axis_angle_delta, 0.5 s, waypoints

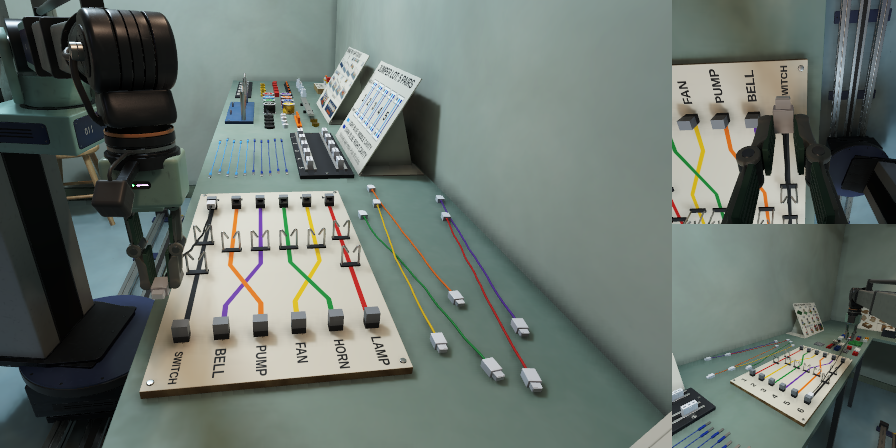R 560 -653 147, 2 -6 -100, -98 -19 0, 16. Camera 760 -1053 415, -2 90 -44, 100 4 4

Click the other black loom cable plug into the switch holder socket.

position: -1.4 6.5 -7.7; rotation: -0.96 0.29 0.04 0.2; gripper: 0.0
